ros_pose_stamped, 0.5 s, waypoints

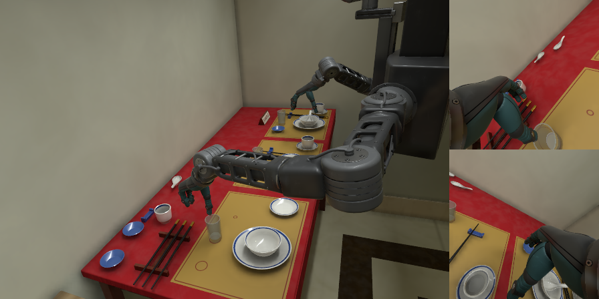R 469 -222 937, 0 0 -100, 100 0 0, 96, tips 15 -12 123, 21 106 124, 4 106 125, -13 107 122. L 465 546 875, -1 -1 -100, -100 4 1, 71, tips 15 -3 124, 24 -90 126, 6 -90 125, -10 -40 65. Base. Camera -118 1066 1435, 59 -68 -44, -79 -61 -11
right_pose: {position: {x: 0.4693, y: -0.2224, z: 0.9369}, orientation: {x: 0.707, y: 0.707, z: 0.000, w: 0.000}}
right_gripper: {position: 0.0960}
right_thumb: {thumb_x: 0.0150, thumb_y: -0.0120, thumb_z: 0.1231}
right_index: {index_x: 0.0211, index_y: 0.1056, index_z: 0.1242}
right_middle: {middle_x: 0.0040, middle_y: 0.1063, middle_z: 0.1253}
right_ring: {ring_x: -0.0125, ring_y: 0.1067, ring_z: 0.1216}
left_pose: {position: {x: 0.4645, y: 0.5465, z: 0.8752}, orientation: {x: 0.693, y: -0.721, z: 0.000, w: 0.006}}
left_gripper: {position: 0.0713}
left_thumb: {thumb_x: 0.0148, thumb_y: -0.0033, thumb_z: 0.1244}
left_index: {index_x: 0.0239, index_y: -0.0896, index_z: 0.1256}
left_middle: {middle_x: 0.0062, middle_y: -0.0896, middle_z: 0.1251}
left_ring: {ring_x: -0.0102, ring_y: -0.0401, ring_z: 0.0653}
base: {forward: 0.0000, left: 0.0000, turn_left: 0.000}

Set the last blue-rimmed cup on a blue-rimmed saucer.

right_pose: {position: {x: 0.4698, y: -0.2224, z: 0.9372}, orientation: {x: 0.707, y: 0.707, z: 0.000, w: 0.000}}
right_thumb: {thumb_x: 0.0149, thumb_y: -0.0120, thumb_z: 0.1231}
left_pose: {position: {x: 0.6239, y: 0.5642, z: 0.8476}, orientation: {x: 0.617, y: -0.787, z: 0.000, w: 0.003}}
left_gripper: {position: 0.0723}
left_thumb: {thumb_x: 0.0150, thumb_y: -0.0033, thumb_z: 0.1244}
left_index: {index_x: 0.0238, index_y: -0.0903, index_z: 0.1255}
left_middle: {middle_x: 0.0062, middle_y: -0.0901, middle_z: 0.1251}
left_ring: {ring_x: -0.0102, ring_y: -0.0404, ring_z: 0.0655}
base: {forward: 0.0000, left: -0.0002, turn_left: 0.000}
